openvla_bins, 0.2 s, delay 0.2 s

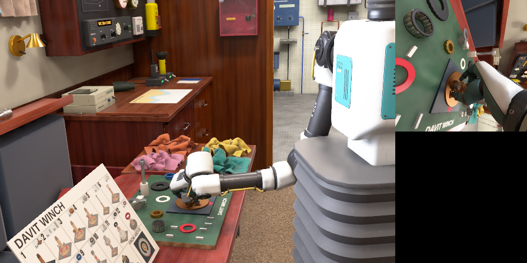R -29 224 1416, 31 62 72, -89 -8 45, 20, tips 15 22 125, 15 72 126, 7 43 70, -9 41 62, -21 39 56. Base. Camera 677, -4 -96 -28

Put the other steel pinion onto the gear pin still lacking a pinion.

124 123 122 125 127 129 54 128 128 128 128 127 128 127 127 129 128 128 128 128 128 128 128 128 128
